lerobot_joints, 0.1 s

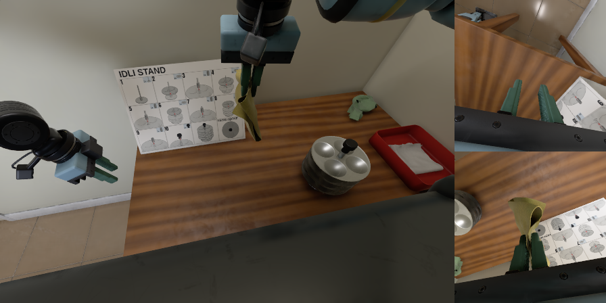R joints 130 32 -87 106 103 -97 85, 453 -118 353, 15 0 -99, 17 99 2, 6. L joints 128 56 -122 114 100 -57 -30, 450 247 144, 5 -25 -97, 99 16 1, 29. Torso joints 459. Base. Camera 153 -14 567, 58 -12 -80, -20 -98 0
{"right_j1.pos": 130.4, "right_j2.pos": 32.3, "right_j3.pos": -86.6, "right_j4.pos": 106.4, "right_j5.pos": 102.6, "right_j6.pos": -96.6, "right_j7.pos": 84.9, "right_grip.pos": 6, "left_j1.pos": 128.3, "left_j2.pos": 56.5, "left_j3.pos": -122.4, "left_j4.pos": 113.6, "left_j5.pos": 100.1, "left_j6.pos": -57.4, "left_j7.pos": -30.1, "left_grip.pos": 26, "t1.pos": 459.1, "forward.pos": 0.0, "left.pos": 0.0, "turn_left.pos": 0.0}

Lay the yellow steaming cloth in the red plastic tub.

{"right_j1.pos": 130.3, "right_j2.pos": 32.6, "right_j3.pos": -86.6, "right_j4.pos": 106.5, "right_j5.pos": 102.5, "right_j6.pos": -96.5, "right_j7.pos": 84.6, "right_grip.pos": 6, "left_j1.pos": 128.3, "left_j2.pos": 56.1, "left_j3.pos": -122.4, "left_j4.pos": 113.6, "left_j5.pos": 100.1, "left_j6.pos": -57.4, "left_j7.pos": -29.9, "left_grip.pos": 26, "t1.pos": 459.1, "forward.pos": 1.1, "left.pos": -8.4, "turn_left.pos": 0.0}
